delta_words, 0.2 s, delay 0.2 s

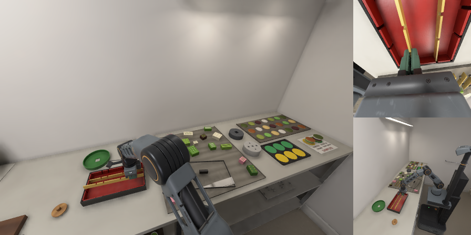R -232 627 445, -3 100 -1, -27 0 96, 3. Base. Head -18 31. Camera 691, 0 51 86, 100 0 0

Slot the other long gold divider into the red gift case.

R down 7 close 3 B500500500
